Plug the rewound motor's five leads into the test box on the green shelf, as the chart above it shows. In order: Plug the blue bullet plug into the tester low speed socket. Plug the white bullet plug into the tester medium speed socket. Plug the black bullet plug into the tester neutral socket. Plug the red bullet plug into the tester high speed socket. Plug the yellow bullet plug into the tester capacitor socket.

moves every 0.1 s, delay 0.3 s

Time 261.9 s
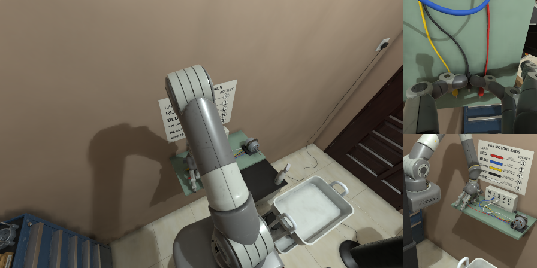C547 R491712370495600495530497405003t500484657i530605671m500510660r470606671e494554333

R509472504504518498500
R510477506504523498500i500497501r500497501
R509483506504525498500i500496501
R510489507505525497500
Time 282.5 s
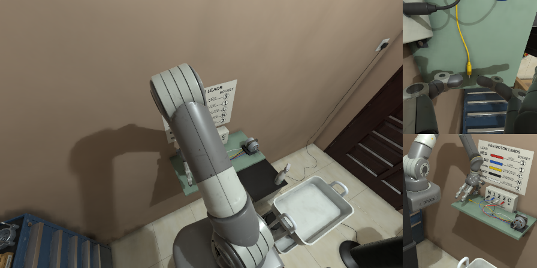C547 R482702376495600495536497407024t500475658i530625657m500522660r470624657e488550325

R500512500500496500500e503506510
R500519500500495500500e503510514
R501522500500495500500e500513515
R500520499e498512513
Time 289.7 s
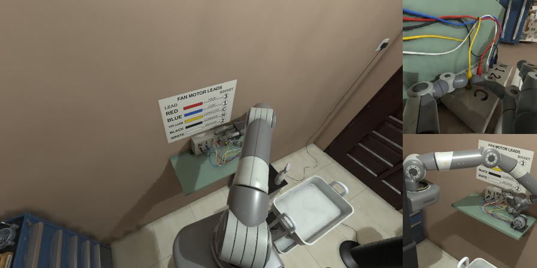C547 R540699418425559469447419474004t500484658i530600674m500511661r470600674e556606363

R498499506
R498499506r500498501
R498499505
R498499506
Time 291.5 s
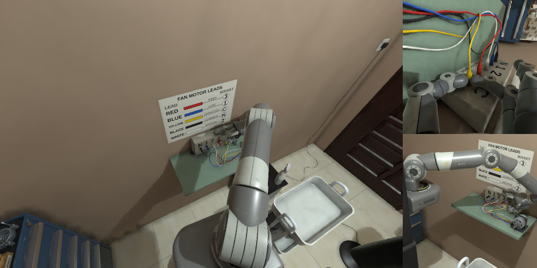C547 R539699419425559470447419474004t500484659i530596676m500511661r470595676e556606363

Rt500497500m500503500
Rt500496500m500505500
Rt500493500i500508496m500508500r500508496
Rt500496499i500517491m500507499r500519490
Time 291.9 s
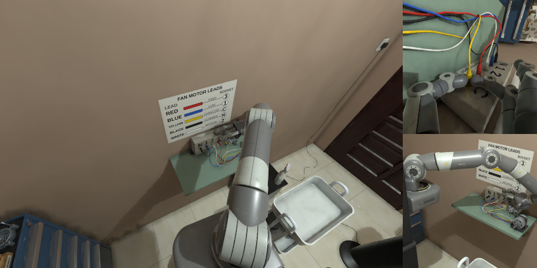C547 R539699418425559469447419474005t500483658i530596676m500511661r470595676e556606363

R500500500i500517490m500504499r500520488
Ri500516489r500519488
Rt500501500i500511491r500513490
R501499500t500497500i500511491m500503499r500509493
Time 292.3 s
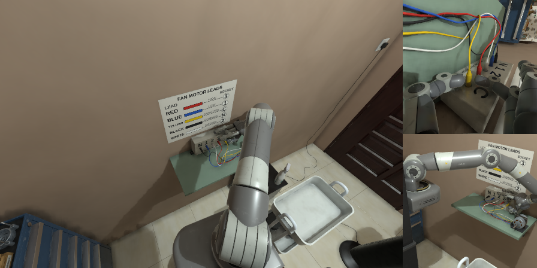C547 R539699418425559469447419473018t500478658i530607671m500519661r470607670e556606363

R503496500i500508494m500503500r500505496
R507491500i500505496m500503500
R513484498r500501499
R518477493501501498500
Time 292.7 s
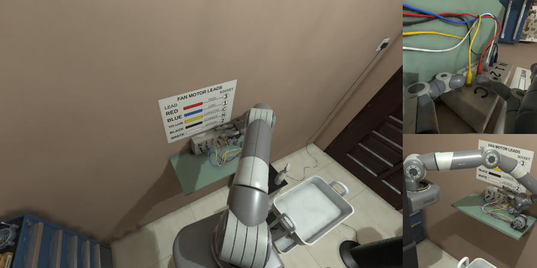C547 R540699418425559469447419474020t500477658i530621660m500520660r470623659e557606363

R521471484504503494500e488453493
R521469479508505491500r500502498e473439490
R515474479510506487500r500503497e465438486
R510480481511506485500
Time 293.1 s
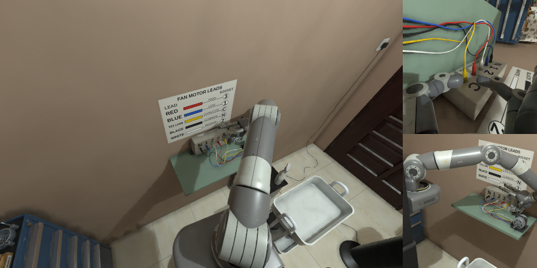C547 R546691416426561471445421473024t500475657i530624657m500522660r470623659e558601361

R507483481512507483500
R504484480513508481500r500504496
R502484480514508480500
R501484480515509479500
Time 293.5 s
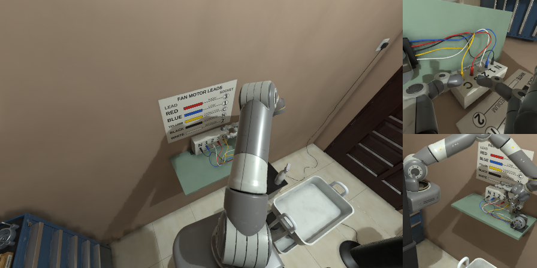C547 R553681408438578490428438468024t500475657i530624657m500522660r470622659e544574355

R500484480516509478500
R498485479515509479500
R498487480513508482500
R500490485508506487500
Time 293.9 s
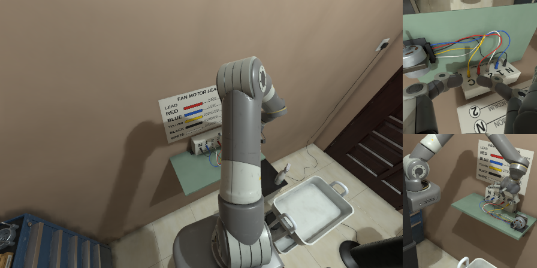C547 R555674400464592516410470469024t500475657i530624657m500522660r470622659e525551339

R501494491504503492500
R500498497
R499500500500500499500
hold
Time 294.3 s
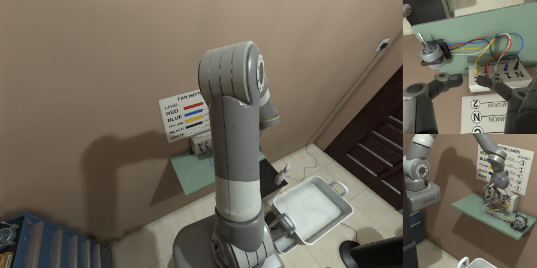C547 R555669393488593535403497476024t500475657i530624657m500522660r470622659e514537318

hold
hold
hold
hold
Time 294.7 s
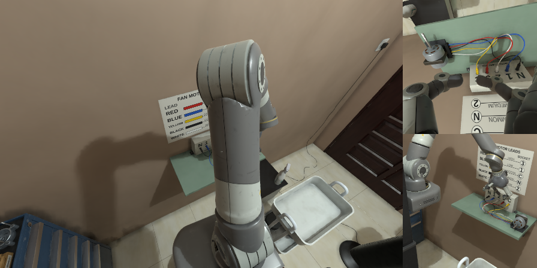C547 R555669392490593536403499476024t500475657i530624657m500522660r470622659e514535315

hold
hold
hold
hold
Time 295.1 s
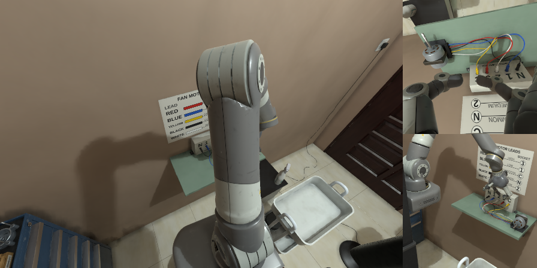C547 R555669392490593535403499476024t500475657i530624657m500522660r470622659e514535316

hold
hold
hold
hold
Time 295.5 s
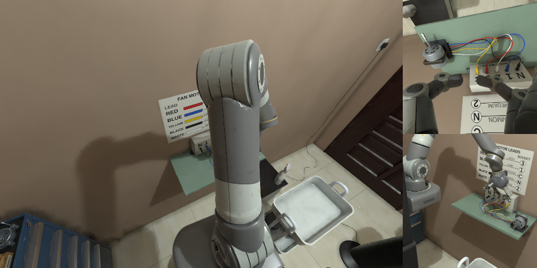C547 R555669392490593535403499476024t500475657i530624657m500522660r470622659e514535316

done
